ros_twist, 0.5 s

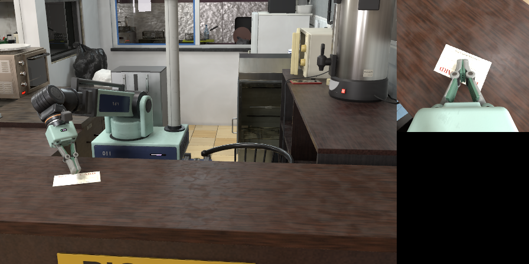R 627 -4 319, 47 47 -75, 71 -71 0, 0. Base. Camera 1746 466 784, -95 -10 -30, -11 99 -1

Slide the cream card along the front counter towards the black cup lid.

twist: {linear: {x: -0.002, y: -0.001, z: -0.025}, angular: {x: 0.00, y: 0.00, z: 0.00}}
gripper: {position: 0.000}
cmd_vel: {linear: {x: 0.000, y: 0.000}, angular: {z: 0.000}}
